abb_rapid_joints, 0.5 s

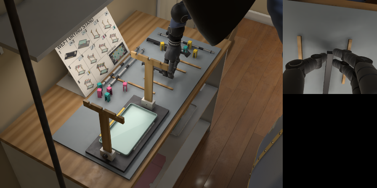R joints 121 60 -128 112 -71 12 55, 680 -428 57, 1 8 -100, 10 99 8, 11, tips 0 -17 176, 15 16 178, -15 15 178. Torso joints 627. Base. Camera 248 908 1318, 29 -64 -71, -91 -41 0
MoveAbsJ [120.8,60.2,-127.5,112.2,-71.4,12.4,54.6], vmax, fine, tool0;
g_MoveTo 10.7;
Set_thumb [0.0,-17.4,175.9];
Set_index [15.2,16.1,177.5];
Set_middle [-15.2,15.4,177.8];
Set_torso [627.0];
Set_base [0.0,0.0,0.0];

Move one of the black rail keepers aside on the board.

MoveAbsJ [119.8,58.9,-127.9,112.4,-71.5,10.4,54.0], vmax, fine, tool0;
g_MoveTo 0.0;
Set_thumb [0.0,-1.2,168.8];
Set_index [15.2,3.0,172.5];
Set_middle [-15.2,2.3,172.7];
